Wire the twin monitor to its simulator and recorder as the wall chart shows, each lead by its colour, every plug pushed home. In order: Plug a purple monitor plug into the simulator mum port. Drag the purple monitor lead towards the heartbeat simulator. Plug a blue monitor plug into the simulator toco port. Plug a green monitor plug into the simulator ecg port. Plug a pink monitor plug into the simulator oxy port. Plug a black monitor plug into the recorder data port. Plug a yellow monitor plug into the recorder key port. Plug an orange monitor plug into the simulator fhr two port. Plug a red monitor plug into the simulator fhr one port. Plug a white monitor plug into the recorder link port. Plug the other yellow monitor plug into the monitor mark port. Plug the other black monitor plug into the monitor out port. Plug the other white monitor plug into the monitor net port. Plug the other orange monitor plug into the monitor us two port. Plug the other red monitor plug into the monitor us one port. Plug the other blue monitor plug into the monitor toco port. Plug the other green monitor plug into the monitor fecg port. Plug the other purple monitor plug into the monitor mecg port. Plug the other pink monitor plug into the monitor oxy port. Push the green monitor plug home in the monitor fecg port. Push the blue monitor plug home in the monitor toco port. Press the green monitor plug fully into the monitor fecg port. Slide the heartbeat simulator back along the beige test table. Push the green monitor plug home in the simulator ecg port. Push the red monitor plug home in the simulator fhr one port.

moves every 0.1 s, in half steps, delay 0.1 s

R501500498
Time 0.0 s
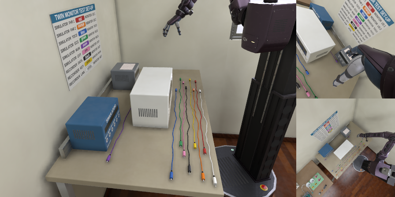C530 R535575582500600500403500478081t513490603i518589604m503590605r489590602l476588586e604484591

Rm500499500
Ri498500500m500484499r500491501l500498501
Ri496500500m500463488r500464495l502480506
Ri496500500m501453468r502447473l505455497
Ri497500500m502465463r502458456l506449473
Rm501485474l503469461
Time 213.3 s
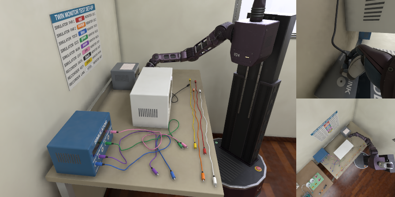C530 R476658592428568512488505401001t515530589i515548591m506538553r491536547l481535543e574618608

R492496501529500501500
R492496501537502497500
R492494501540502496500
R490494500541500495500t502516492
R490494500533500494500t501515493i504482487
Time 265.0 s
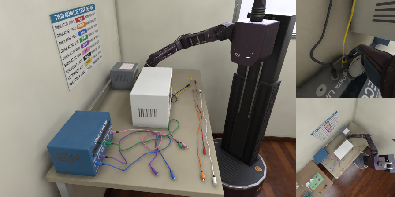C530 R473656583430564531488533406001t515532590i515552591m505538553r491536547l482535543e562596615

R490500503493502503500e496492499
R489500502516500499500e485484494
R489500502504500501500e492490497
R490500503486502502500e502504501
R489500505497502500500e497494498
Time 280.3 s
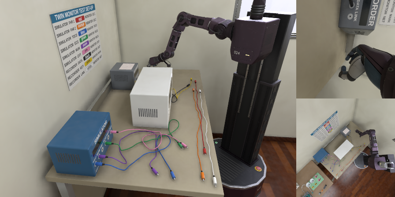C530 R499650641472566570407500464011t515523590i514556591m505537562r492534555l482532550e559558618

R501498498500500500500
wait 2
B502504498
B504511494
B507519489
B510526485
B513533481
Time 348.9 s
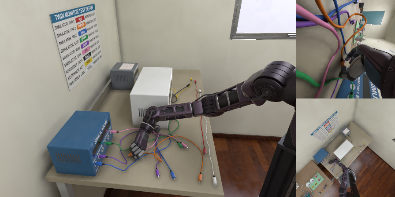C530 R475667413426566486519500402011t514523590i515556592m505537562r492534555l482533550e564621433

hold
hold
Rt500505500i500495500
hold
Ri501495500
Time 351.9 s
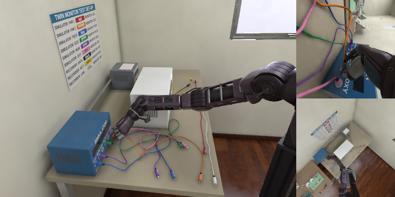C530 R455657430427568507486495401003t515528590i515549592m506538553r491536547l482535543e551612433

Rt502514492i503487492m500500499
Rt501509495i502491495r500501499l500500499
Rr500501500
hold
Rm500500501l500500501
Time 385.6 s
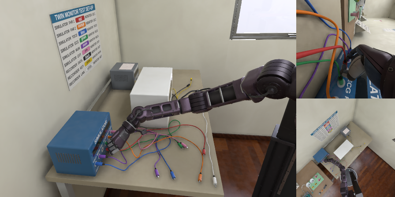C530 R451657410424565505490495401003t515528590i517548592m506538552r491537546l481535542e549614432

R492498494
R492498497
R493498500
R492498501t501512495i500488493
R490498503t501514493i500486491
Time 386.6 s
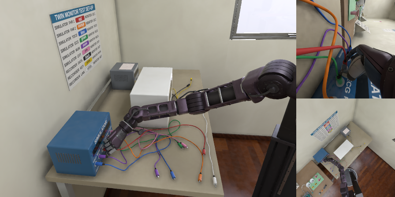C530 R448657410424565504490495401003t515528590i516548592m506538552r491537546l481535542e546613430

R494500501
R493500503
R490500503
R488500504
R488500504508500499500
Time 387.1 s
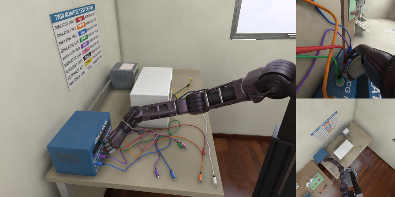C530 R448657410424565504491495401003t515528590i516548592m506538552r491537546l481535542e545613429

R488500504521500498500
R488500504516502499500
R490498503492502501500
R490498503489502502500
R492500501510500500500
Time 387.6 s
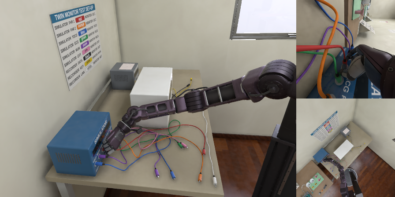C530 R447657411425566506490499400003t516528590i516549592m506538552r491537546l481535542e544612429

R492500501512500501500i504480485
R490498503490500503500
R489498505489502502500
R488500504510502500500
R486500502518500498500
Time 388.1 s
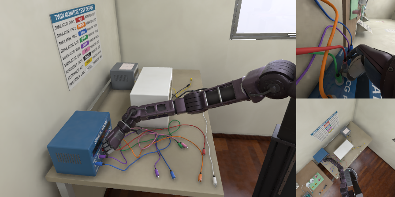C530 R446657411425565507490500400003t516528589i516549592m506538552r491537546l481535542e543611429

R485498504504500501500
R488500504494502501500
R492500501
R496500499
R498500499
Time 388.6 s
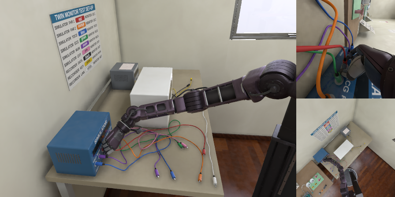C530 R446657411425565509490503400003t517528589i516549592m506538552r491537546l481535542e543610429

R501500498
hold
hold
R500500500t501514493i503485491
R500500503t500504498i501495498
Rt500499500i500501500
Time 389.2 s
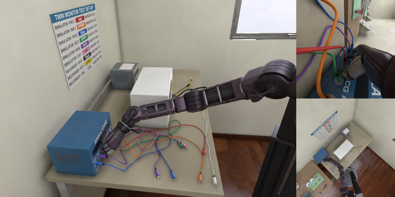C530 R446657411425565509490503401003t516528590i515549592m506538552r491537546l481535542e544610430

R502498501500500500500t500496500i500503500
R502486501i500504500
R502472501
R511460498t500497501
R521454495t499500501i499501500m500499504r500499501l500500502
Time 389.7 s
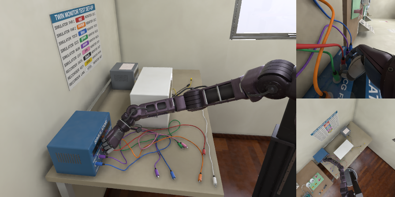C530 R446653411425565509490503401008t516525590i515553592m506538552r491537546l481535542e545608433

R525458493m500499505r500498505l500499503
R523466495t499501500m500500506r500498506l501498505e520490524
R515482496t499501500i500500499m500500505l501499503
R507494497m500500505l501498503
Rr500500502l501499502
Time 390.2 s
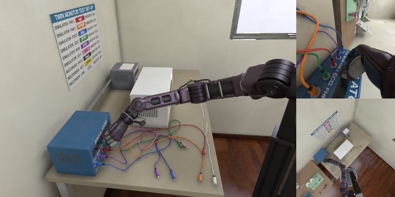C530 R451646410425565509490503401008t515525590i515554592m506537559r492535552l482533547e549605439

hold
R502498501r500500502l500500501
R505498513500500497500
R508500530499502492500l500500501
R511500547498502486500r500499501l500501501
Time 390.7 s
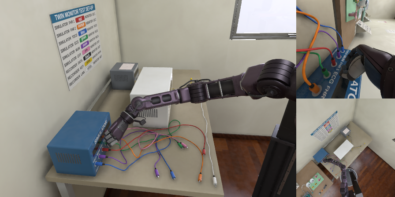C530 R452646414427567509490502401008t515525590i515554591m506537562r492534555l482532549e550605440

R513498561500504483500
R515498572499504480500
R516498578499504477500
R516498570498504479500
R514498559500504483500
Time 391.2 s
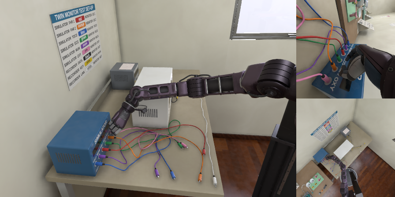C530 R455646432440579510487503401008t515525590i515554591m506537562r492534556l482533550e547599442

R510498544499502487500
R508498530500502490500
R504498515
hold
hold
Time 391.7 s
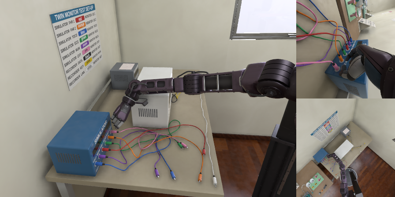C530 R457646440446583510486503401008t515525590i515554591m506537562r492534556l482533550e544596440

hold
hold
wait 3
R512498479500498500500t500497500i500503500
R525500459500496503500
R537500441500492503500
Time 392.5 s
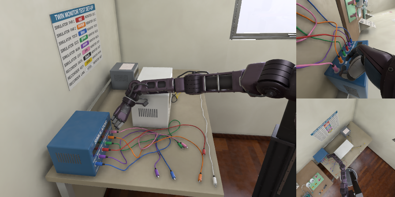C530 R459646436445583510487504401011t515523590i515556591m506537562r492534556l482533550e548597443

R548500426499490504500
R556502407498488503500e553524523
R562504395499486504500e549524518
R564502389499486504500
R562502392498486503500
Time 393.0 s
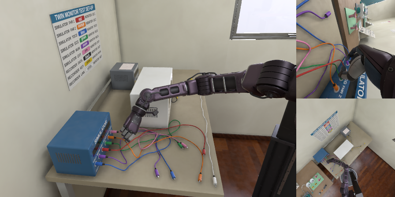C530 R473647413441581504497504400012t515523590i515557591m506537562r492534556l482533550e561601449

R555504404498488503500
R544502421498490503500
R534502441499492502500
R525502459500494500500
R513500475500496500500
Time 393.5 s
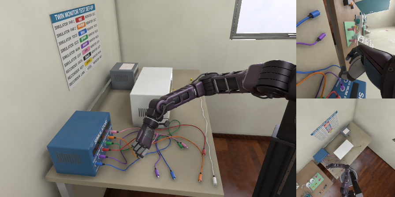C530 R484647395439580499505503400012t515523590i515557591m506537562r492534556l482533550e564602451

hold
hold
R500500500
hold
hold
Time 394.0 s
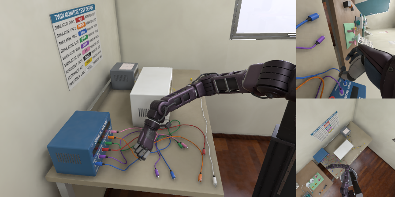C530 R484647394439579498506503400012t515523590i515557591m506537562r492534556l482533550e563602450

B495499504
B487498510
B478497517
B469495524
B460493531
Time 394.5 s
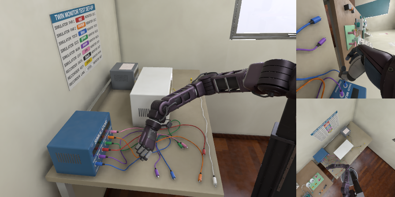C530 R487648393440580496510503401012t515523590i515557591m506537562r492534556l482533550e564602454

B453491536
B446490541
B441489545
B438488548
B435488550
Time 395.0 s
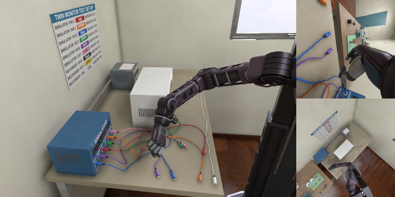C530 R499647397441579487525503403012t515523590i515557591m506537562r492534556l482533550e566602469

B433487552
B433487553
B435487551
B437488548
B440489546
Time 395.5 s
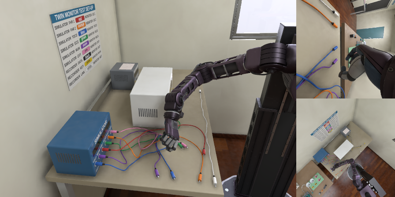C530 R512647403444579476543503410012t515523590i515557591m506537562r492534556l482533550e564602486

B446490542
B452491538
B459493532
B467495525
B476496518
